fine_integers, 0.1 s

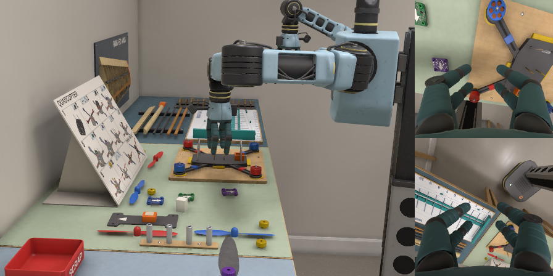R 326 -423 254, 0 0 -100, -70 71 0, 42, tips 19 -29 131, 19 29 131, -19 29 131, -19 -29 131. L 420 128 96, 1 -1 -100, 45 -89 1, 40, tips 19 28 131, 19 -28 131, -19 -27 131, -19 27 131. Base. Camera 9 1534 509, 29 -92 -26, -95 -31 2
32563,-42283,25444,-11913,29043,-7,4195,1858,-2916,13060,1857,2899,13136,-1857,2900,13136,-1857,-2895,13137,42043,12793,9584,30469,7276,57,4035,1852,2823,13068,1857,-2831,13114,-1857,-2735,13140,-1857,2747,13084,0,0,0

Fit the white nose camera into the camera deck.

32551,-42324,25423,-11906,29046,-11,4200,1858,-2990,13116,1857,2935,13141,-1857,2935,13141,-1857,-2932,13142,42043,21307,9068,30004,9352,-5,4085,1852,2847,13072,1857,-2866,13070,-1857,-2777,13147,-1857,2791,13090,22,4,0
